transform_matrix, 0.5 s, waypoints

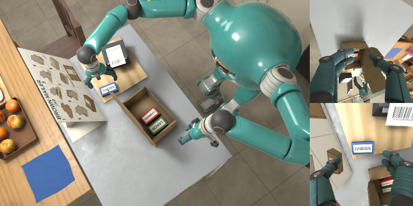R 653 -258 899, 0 0 -100, -98 18 1, 100, tips 0 -59 146, 12 58 147, -12 58 147. L 501 188 991, 37 -29 -88, 92 23 31, 34, tips 0 26 145, 12 -25 146, -12 -25 146. Base. Camera 671 386 2018, -13 -34 -93, -83 55 -8
right matrix: -0.181 -0.983 -0.004 0.653 -0.983 0.181 0.005 -0.258 -0.004 0.005 -1.000 0.899; gripper: 0.100; thumb: 0.000 -0.059 0.146; index: 0.012 0.058 0.147; middle: -0.012 0.058 0.147
left matrix: -0.108 0.924 0.367 0.501 0.929 0.226 -0.293 0.188 -0.354 0.310 -0.883 0.991; gripper: 0.034; thumb: 0.000 0.026 0.145; index: 0.012 -0.025 0.146; middle: -0.012 -0.025 0.146
base: 0.000 0.000 0.000

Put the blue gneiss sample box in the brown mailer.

right matrix: -0.190 -0.982 -0.003 0.650 -0.982 0.190 0.005 -0.258 -0.004 0.004 -1.000 0.837; gripper: 0.093; thumb: 0.000 -0.055 0.146; index: 0.012 0.056 0.147; middle: -0.012 0.056 0.147
left matrix: -0.109 0.924 0.367 0.501 0.929 0.226 -0.293 0.188 -0.354 0.309 -0.883 0.991; thumb: 0.000 0.026 0.146; index: 0.012 -0.025 0.147
